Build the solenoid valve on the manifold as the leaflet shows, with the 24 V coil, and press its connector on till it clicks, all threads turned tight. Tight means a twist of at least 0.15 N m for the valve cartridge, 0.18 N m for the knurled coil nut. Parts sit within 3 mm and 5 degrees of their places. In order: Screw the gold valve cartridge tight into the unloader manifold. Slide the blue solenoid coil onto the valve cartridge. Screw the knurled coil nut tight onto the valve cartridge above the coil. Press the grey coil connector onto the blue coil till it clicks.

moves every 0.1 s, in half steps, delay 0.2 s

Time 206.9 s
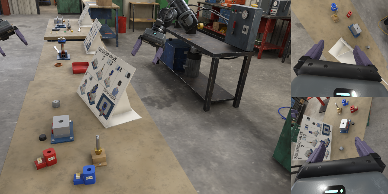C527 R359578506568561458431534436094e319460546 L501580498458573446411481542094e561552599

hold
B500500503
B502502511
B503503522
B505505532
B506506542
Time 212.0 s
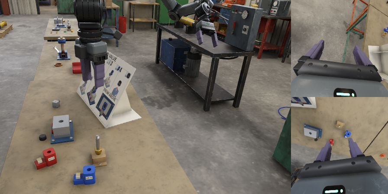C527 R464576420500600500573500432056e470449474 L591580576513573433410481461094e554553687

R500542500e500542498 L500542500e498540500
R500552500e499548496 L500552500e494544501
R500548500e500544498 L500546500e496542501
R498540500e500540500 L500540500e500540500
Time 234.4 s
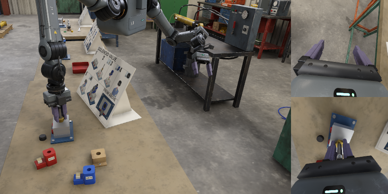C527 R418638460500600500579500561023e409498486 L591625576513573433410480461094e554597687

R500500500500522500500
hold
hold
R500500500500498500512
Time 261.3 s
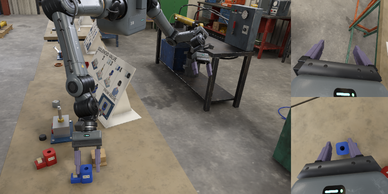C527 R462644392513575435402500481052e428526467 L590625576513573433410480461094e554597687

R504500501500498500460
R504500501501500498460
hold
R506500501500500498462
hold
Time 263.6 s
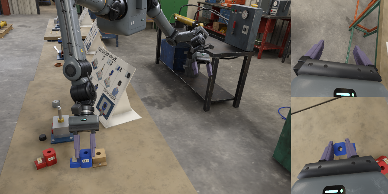C527 R459629398514575436402500478038e432507470 L591624576513573433410480461094e554597687

R436450592500494500500
R435464596
R433474598500496500500
R431480599500494500500e492482516
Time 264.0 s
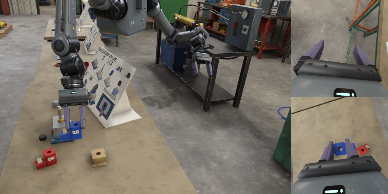C527 R447614416517575436403500475038e434488479 L591625576513573433410480461094e554597687

R429486599500494500500
R431492599500496500500
R435496596500496500500
R446498577500496500500
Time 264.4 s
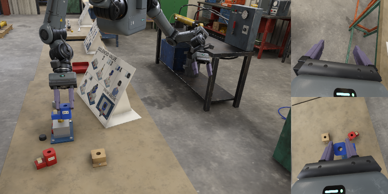C527 R434610434519575437404500472038e432483483 L591624576513573433410480461094e554597687

R462498556
R478500530500498500500
R491500513
R497500503
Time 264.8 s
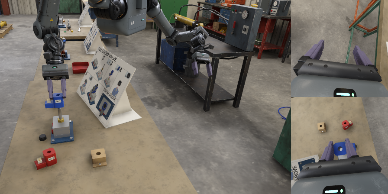C527 R420609454520575437405500470038e425487483 L591625576513573433410480461094e554597687

hold
hold
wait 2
R500502500
R500506502
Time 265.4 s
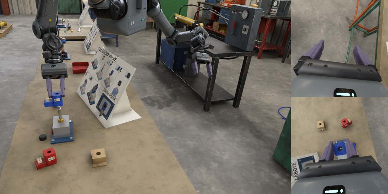C527 R419609456521575437405500469038e424488483 L591625576513573433410481461094e554597687

R500514502
R500522500
R500530500
R500538500
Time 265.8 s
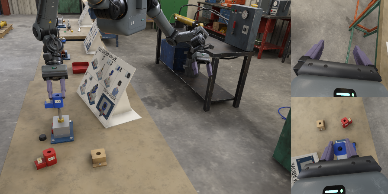C527 R419612456521575437405500469038e423490482 L591625576513573433410481461094e554597687

R500544500
R498546500
R498538500
R498530500
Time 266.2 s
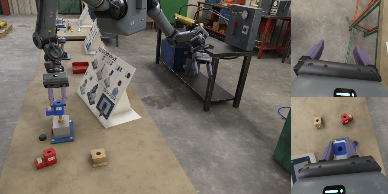C527 R419621456521575437405500469038e420498479 L591625576513573433410481461094e554597687

R498520500
R498510500
hold
hold
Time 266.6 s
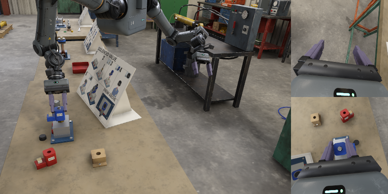C527 R419626456521575437405501469038e418505476 L591624576513573433410481461094e554597687

R500502500500500502514
hold
hold
hold
hold
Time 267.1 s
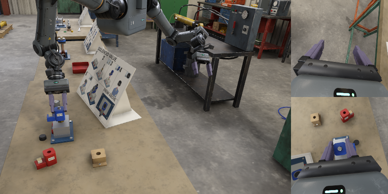C527 R419627456521575437405500469045e418505476 L591625576513573433410480461094e554597687

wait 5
R500500502
hold
hold
hold
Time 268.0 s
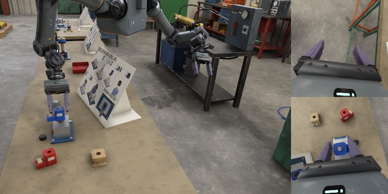C527 R419627456521575437405500469052e418506476 L591625576513573433410481461094e554597687

hold
R500494500
R502480500
R500464500
R498446499501492506500
R495430497507482511492
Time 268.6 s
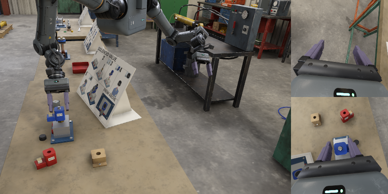C527 R419625456520575437405500469052e418503477 L591625576513573433410481461094e554597687

R483420490513462520500
R471428480517440529500
R456464471522422532500
R446508466524412529500
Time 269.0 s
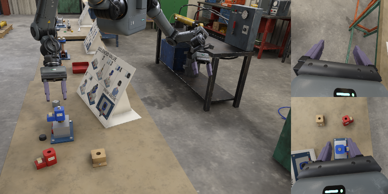C527 R418613456522578442409496459052e427486483 L591625576513573433410481461094e554597687

R452554470519408520500
R460590481517406512500
R475608492515406505500
R485610497514410499500
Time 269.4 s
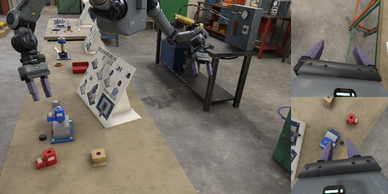C527 R407611448531592475459490410044e432490478 L591625576513573433410480461094e554597687

R490592502509428494500
R494566501506448492500
R498536500503470495500
R500514498500488498500
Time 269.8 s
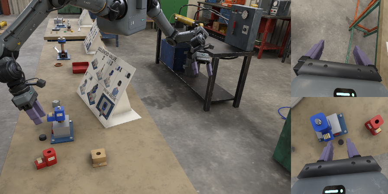C527 R403633448537593508523499403044e424515470 L591624576513573433410481461094e554597687

R500504498
hold
hold
hold
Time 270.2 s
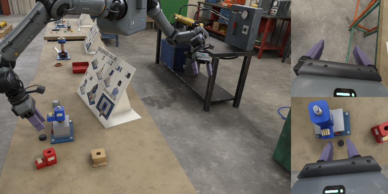C527 R403638448538591515536500407044e422522470 L591624576513573433410481461094e554597687

hold
R500506500
R500514500
R500534500
R500550500
